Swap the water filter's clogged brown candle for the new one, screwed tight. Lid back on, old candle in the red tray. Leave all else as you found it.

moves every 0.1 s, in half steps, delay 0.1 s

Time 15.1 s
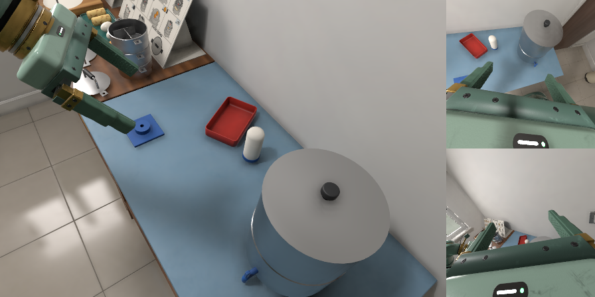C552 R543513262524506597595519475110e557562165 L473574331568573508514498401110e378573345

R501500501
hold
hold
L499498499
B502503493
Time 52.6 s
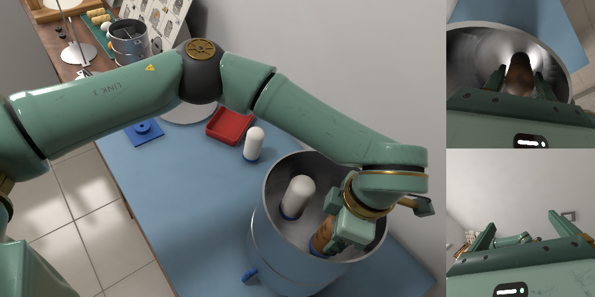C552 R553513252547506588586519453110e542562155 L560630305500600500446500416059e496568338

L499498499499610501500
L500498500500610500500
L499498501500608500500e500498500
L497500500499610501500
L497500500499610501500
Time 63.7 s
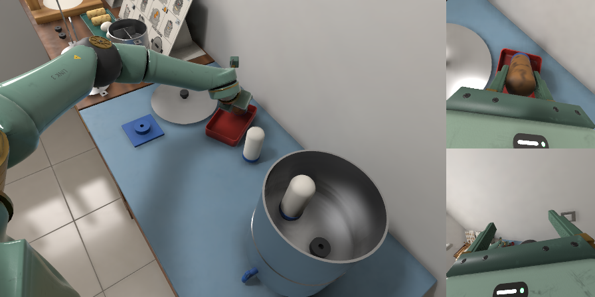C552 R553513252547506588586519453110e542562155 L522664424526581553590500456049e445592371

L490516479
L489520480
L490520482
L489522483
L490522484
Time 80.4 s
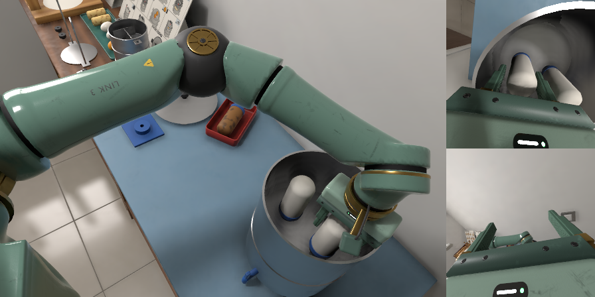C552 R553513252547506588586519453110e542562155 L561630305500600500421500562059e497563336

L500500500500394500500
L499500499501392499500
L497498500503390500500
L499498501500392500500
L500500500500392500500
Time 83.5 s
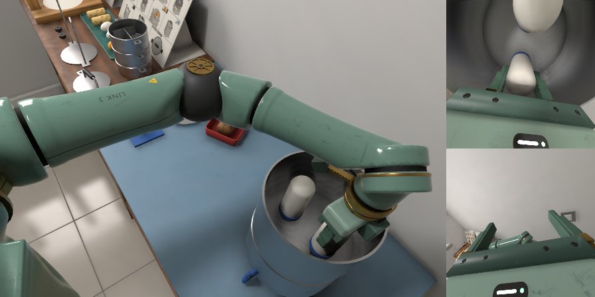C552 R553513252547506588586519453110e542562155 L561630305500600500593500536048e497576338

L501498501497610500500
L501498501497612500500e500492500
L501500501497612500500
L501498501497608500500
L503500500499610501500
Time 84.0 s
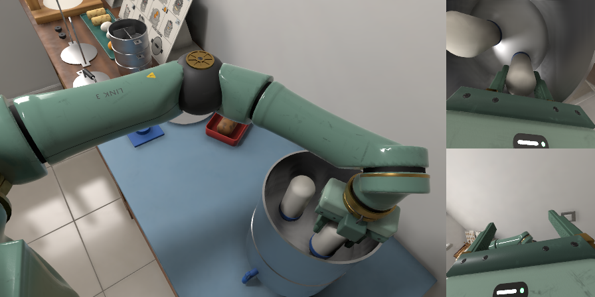C552 R553513252547506588586519453110e542562155 L561630305500600500579500438048e497572338

L503500500499610501500
L503500500497610500500
L503500500497610500500
L504500499499610501500
L504500499499612501500
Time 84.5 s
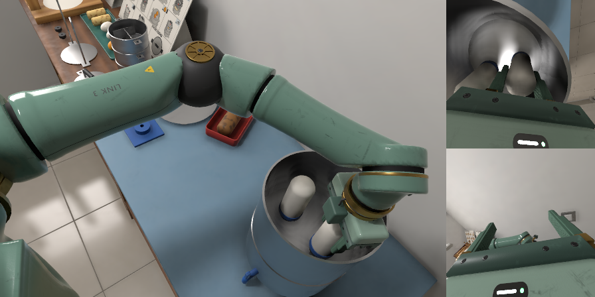C552 R553513252547506588586519453110e542562155 L560630306500600500488501401048e497568338

L504500499497612503500
L503500497497610503500
L503500497497612503500
L503500497497612503500
L501498496497610503500
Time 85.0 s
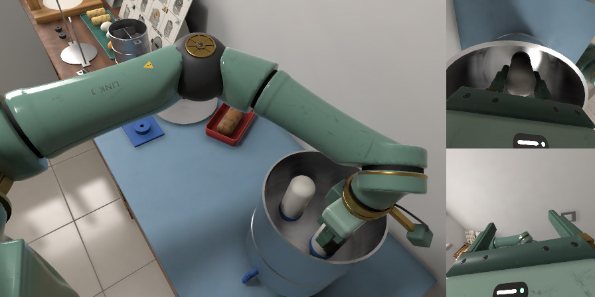C552 R553513252547506588586519453110e542562155 L561630306501600501408501461048e497565337

L501498496497610503500
L501498496497610503500
L500498497499610504500
L499498496499602504500
L499498496499564504500
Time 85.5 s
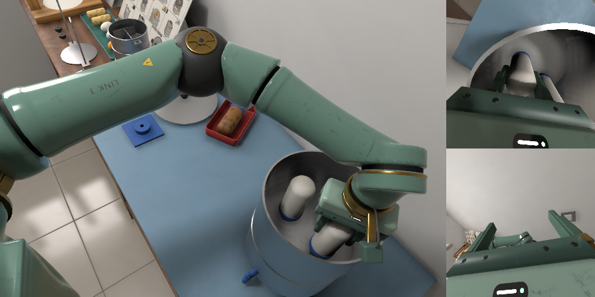C552 R553513252547506588586519453110e542562155 L561631306501600500418501558048e497563337

L499498496499524504500
hold
hold
L497498497500500503515
L497498497500500503511
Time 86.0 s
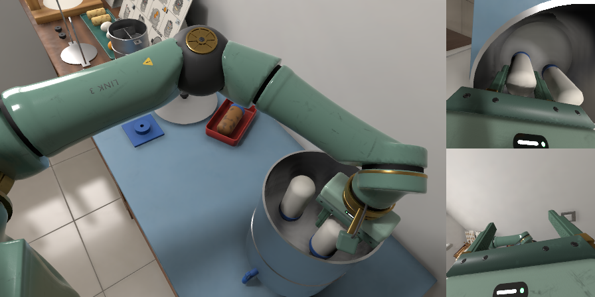C552 R553513252547506588586519453110e542562155 L561631306501600500431501572048e497563336

hold
hold
L500500500500492503500
L500500500501454501500
L499500499500414500500e497510506
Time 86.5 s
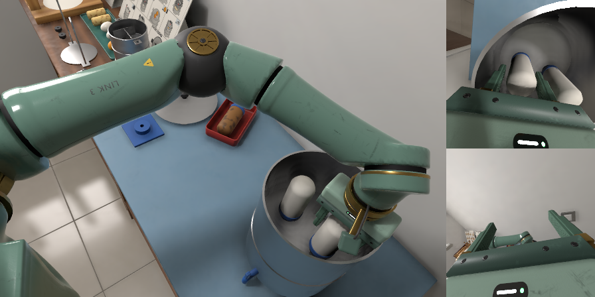C552 R553513252547506588586519453110e542562155 L561630305499600500426500568059e498563335

L497498500501394499500
L499500501503390500500
L500498500500392500500
L499498499500390500500
L497500500501390499500
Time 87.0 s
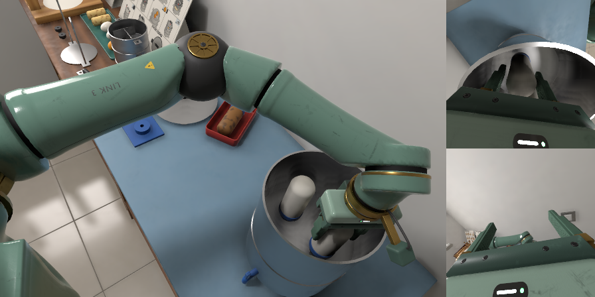C552 R553513252547506588586519453110e542562155 L561630305499600499403499475059e497565336

L500500500503392500500
L500498500503392500500e501518501
L499498499501390499500
L499500501500390500500
L500498500500390500500
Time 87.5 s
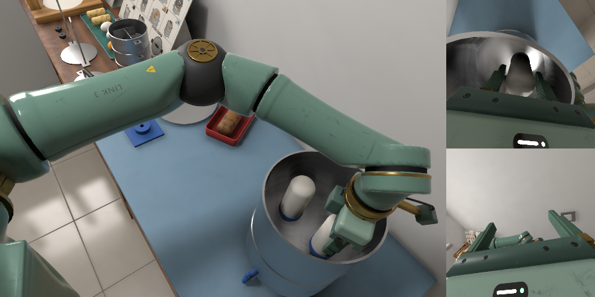C552 R554513252547506588586519453110e542562155 L561631305500600500472500404059e497569338

L499500499503390500500
L499500499503390500500
L499500499500392500500
L500498500500392500500
L499500501503390500500
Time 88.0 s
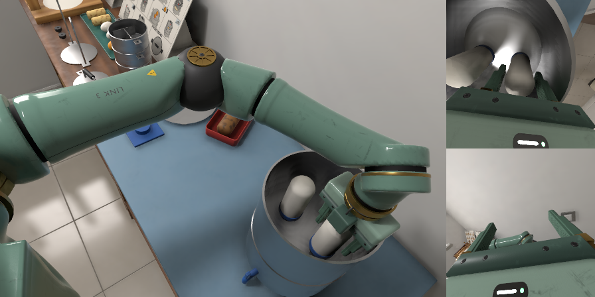C552 R553513252547506588586519453110e542562155 L561631305500600499568500427059e497573338

L499498499503390500500
L499498499501390501500
L499500499500394500500
L499500499501392499500
L500500500501398501500
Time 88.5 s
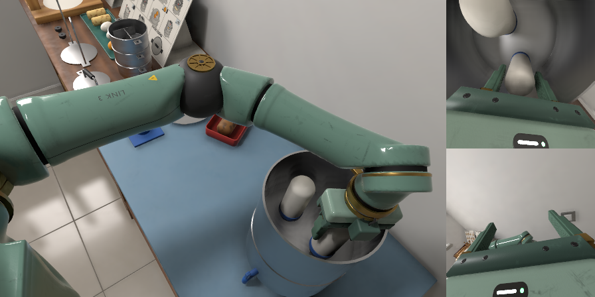C552 R553513252547506588586519453110e542562155 L561630305500600500598500521059e497576338

L500498500501438501500
L499498499500480500500
L497500500
L499500501500500500460
L500500500500500500460
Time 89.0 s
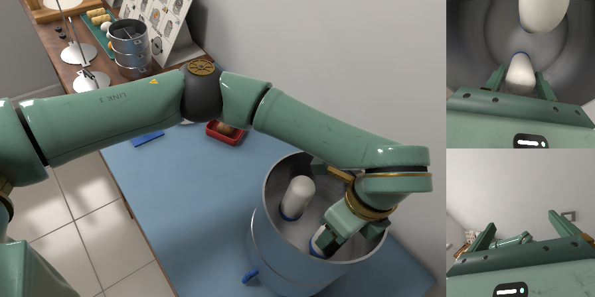C552 R553513252547506588586519453110e542562155 L561630305499600500582501557057e497578338

L500500500500500500460
L500500500500500500490
L500500500500508500490
L500500500500546500490
L500500500500588500500
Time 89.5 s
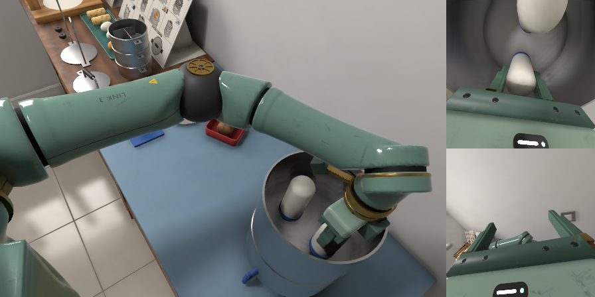C552 R553513252547506588586519453110e542562155 L561630305499600500590501544048e497577338

L500500500499606499500
L500500500497610500500
L501500501497610500500
L501500501499608501500
L501500501499610501500
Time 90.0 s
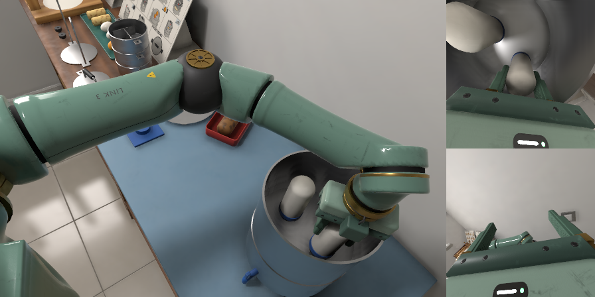C552 R553513252547506588586519453110e542562155 L561631305500600500585500447048e497572338

L503500500499610501500
L503500500499610501500
L503500500499610501500
L503500500499610501500
L503500500499610501500e501496496
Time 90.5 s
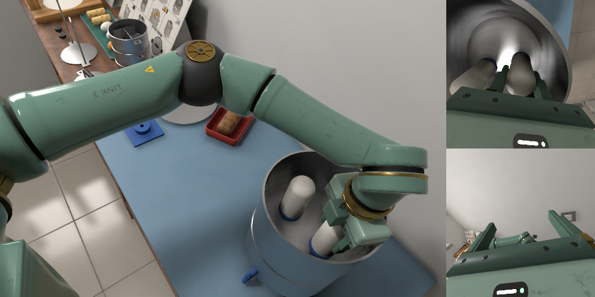C552 R553513252547506588586519453110e542562155 L561631306500600500498500400048e497568338

L504500499499610501500
L503500497497610503500
L503500497497610503500
L503500497497608503500
L503500497497610503500
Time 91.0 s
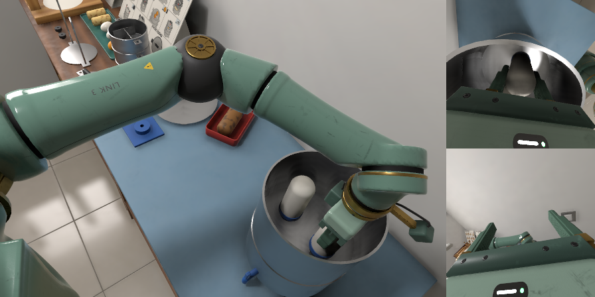C552 R553513252547506588586519453110e542562155 L561631306501600501413501451048e497566337

L501500496497610503500
L501500496497610503500
L500500497497608503500
L500500497499608504500
L500500497499602504500
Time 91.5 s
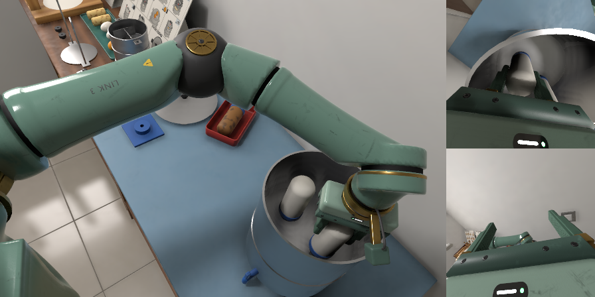C552 R553513252547506588586519453110e542562155 L561631306501600500413501550048e497564337

L499500496499564504500
L499500496499522504500
hold
hold
L499500499500498503514
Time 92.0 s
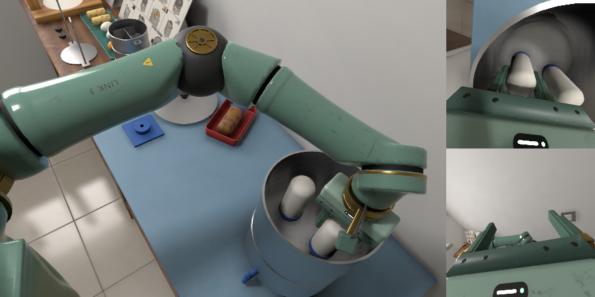C552 R553513252547506588586519453110e542562155 L561631306501600500431501573048e497563336

L499500499500498503511
hold
L497498497
L499498499499492501500
L499498499500454500500
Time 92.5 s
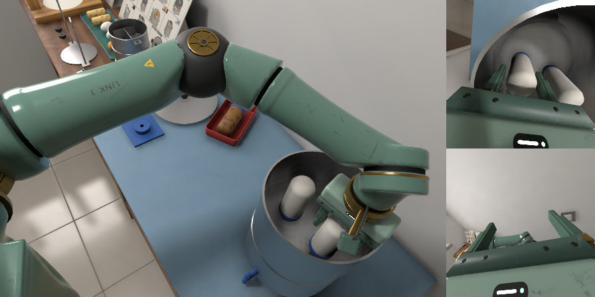C552 R553513252547506588586519453110e542562155 L561631305500600500429500571059e497563336

L499500499501414501500
L499500501501396501500
L499498501501392499500
L500498500501390499500
L499498499500390500500e497514506
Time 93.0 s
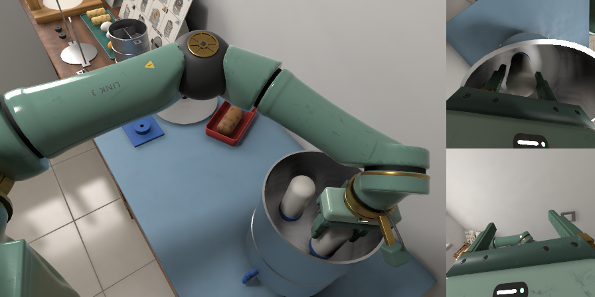C552 R553513252547506588586519453110e542562155 L561631305500600500401500486059e497565336

L499500499501390501500
L499500501503390500500
L500498500503390500500
L500498500501390499500
L499500499501390499500
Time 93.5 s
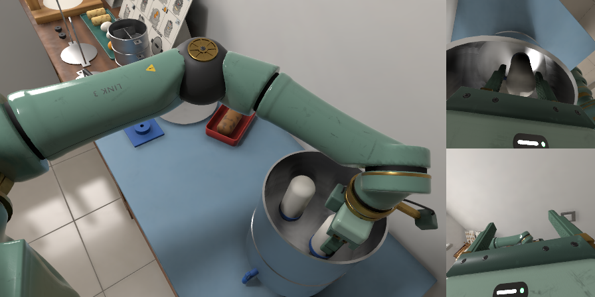C552 R553513252547506588586519453110e542562155 L561631305499600500463499407059e497568337

L497500500501392499500
L500500500500392500500
L499498499501390501500
L499498499501392501500
L500498500501392499500e500520503
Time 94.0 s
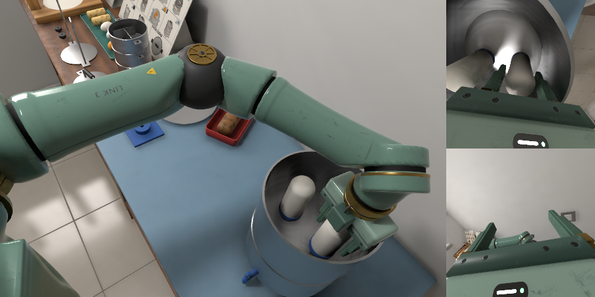C552 R553513252547506588586519453110e542562155 L561631305499600499561500420059e497571337

L499500501503392500500
L499500499501392501500
L499500499500392500500
L499500499501390499500
L500498500503392500500
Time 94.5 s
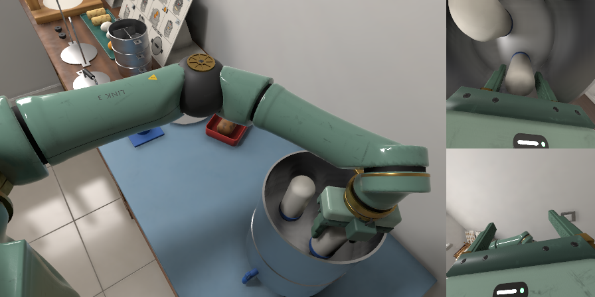C552 R553513252547506588586519453110e542562155 L561631305500600500599500511059e497576338

L499500499501392501500
L499500499500392500500
L500498500500398500500
L499498501501438501500
L499500499500480500500
